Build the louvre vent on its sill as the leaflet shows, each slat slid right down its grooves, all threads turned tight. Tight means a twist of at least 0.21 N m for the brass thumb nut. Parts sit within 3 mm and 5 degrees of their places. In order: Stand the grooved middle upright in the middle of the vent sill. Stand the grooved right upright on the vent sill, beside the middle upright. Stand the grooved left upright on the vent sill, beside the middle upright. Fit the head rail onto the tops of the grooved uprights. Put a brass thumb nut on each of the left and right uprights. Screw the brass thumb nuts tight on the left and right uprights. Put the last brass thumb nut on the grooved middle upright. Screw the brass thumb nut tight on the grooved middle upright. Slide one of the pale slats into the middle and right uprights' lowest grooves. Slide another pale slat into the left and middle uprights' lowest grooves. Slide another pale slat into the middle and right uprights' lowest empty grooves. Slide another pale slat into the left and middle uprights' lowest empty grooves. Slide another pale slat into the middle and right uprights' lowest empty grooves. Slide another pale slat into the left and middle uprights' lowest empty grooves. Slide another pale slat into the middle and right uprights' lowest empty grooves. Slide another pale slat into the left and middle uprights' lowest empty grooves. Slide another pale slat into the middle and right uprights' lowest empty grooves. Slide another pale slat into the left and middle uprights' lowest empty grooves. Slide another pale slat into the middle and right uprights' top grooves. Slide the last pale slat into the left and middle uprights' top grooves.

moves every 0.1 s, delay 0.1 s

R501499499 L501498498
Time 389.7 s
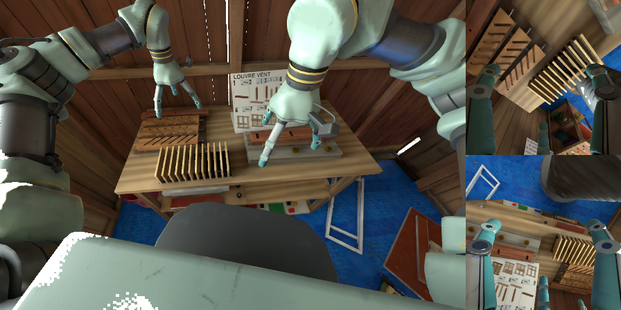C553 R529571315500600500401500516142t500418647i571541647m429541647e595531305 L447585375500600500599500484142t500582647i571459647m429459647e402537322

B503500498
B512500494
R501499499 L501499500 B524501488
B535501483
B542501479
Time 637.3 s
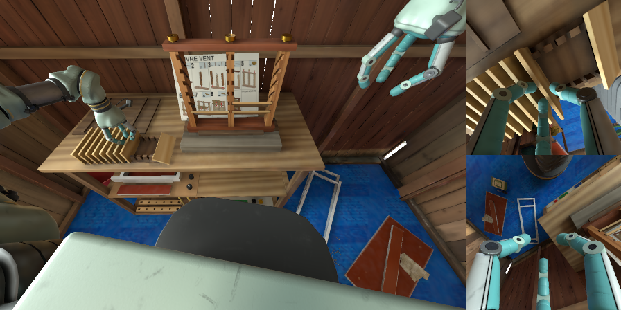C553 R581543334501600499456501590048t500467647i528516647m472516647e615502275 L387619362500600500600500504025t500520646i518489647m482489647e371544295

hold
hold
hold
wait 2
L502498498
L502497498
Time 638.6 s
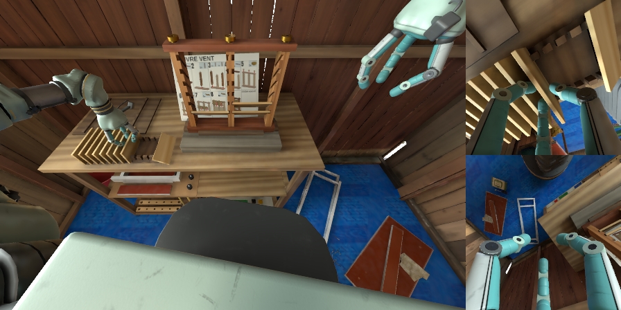C553 R581543334501600499456501590048t500467647i528516647m472516647e615502275 L387621362500600500600500504025t500520646i518489647m482489647e372544295

Lt500496501i496503500m504503500
Lt500496501
Lt500495500
Lt500493499m501501499
Lt500492498i499501499m502501498
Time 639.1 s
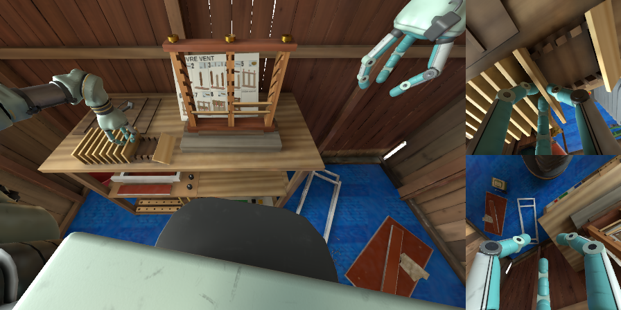C553 R581543334501600499456501590048t500467647i528516647m472516647e615502275 L387621362500600500600500504015t500514648i514492647m486492647e372544295

Lt500492497m502502498
Lt500490496i498503498m502503498
Lt500489495i498505498m502505498
Lt500489495i498507498m502507499
Lt500488494i497509498m502508499
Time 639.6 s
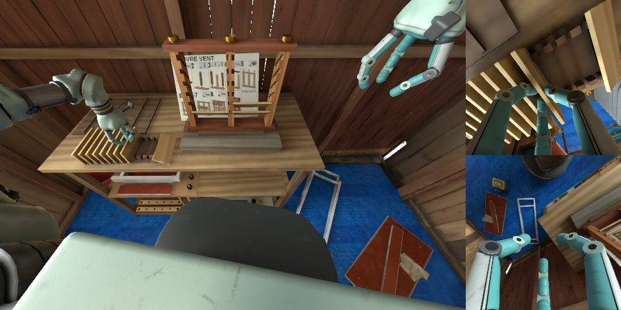C553 R581543334501600499456501590048t500467647i528516647m472516647e615502275 L387621362500600500600500504013t500510648i514490647m487490646e372544295

hold
L501496499
L501487499
L502475499
L507464497501501501500
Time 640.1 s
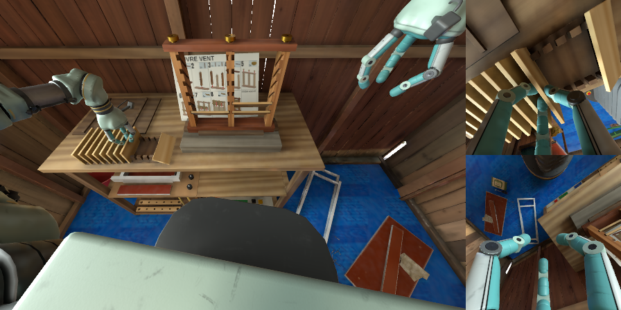C553 R581543334501600499456501590048t500467647i528516647m472516647e615502275 L387621362500600500600500504012t500510648i513491647m487491647e372544295

L514458496502503501500
L529457493505510501500
L542459490508517501500
L552463488512524502500
L555464487514528503500
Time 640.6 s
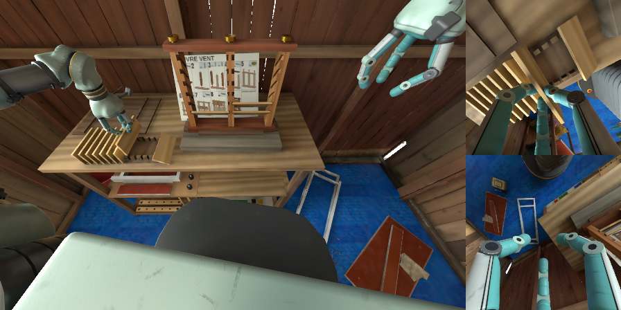C553 R581543334501600499456501590048t500467647i528516647m472516647e615502275 L393605361499600504600501497012t500510648i513491647m487491647e370538292

L556465488516532505500
L557466489517534507500
L558468491518535510500
L559470493518535512500
L560473496519535514500
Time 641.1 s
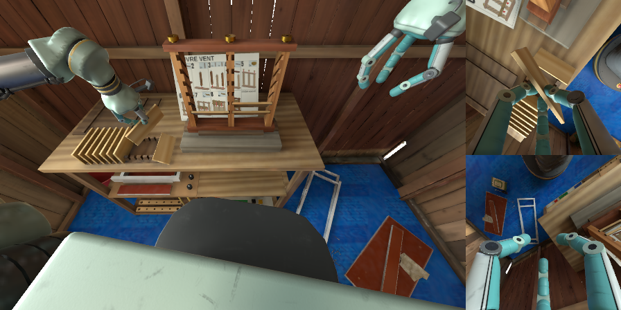C553 R581543334501600499456501590048t500467647i528516647m472516647e615502275 L418590357499596528588514454012t500510648i513491647m487491647e370533291

L561476499519534516500e527475526
L562478502518532517500e536470531
L562480505517530519500
L562483508516527519500
L562485510516525519500
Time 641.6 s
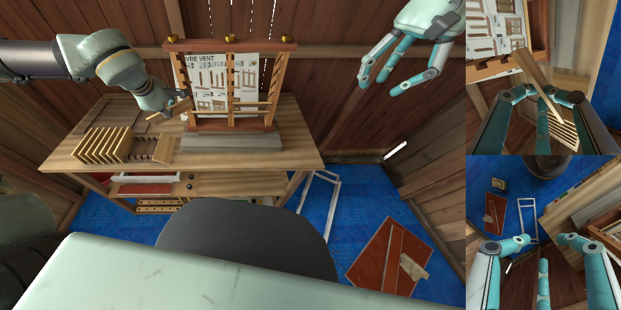C553 R581543334501600499456501590048t500467647i528516647m472516647e614502275 L445579358498584554547548426012t500510648i513491647m487490647e382521302

L560487510514521517500
L555489510512517515500
L541495511508511510500
L525501511
L509503508501502502500
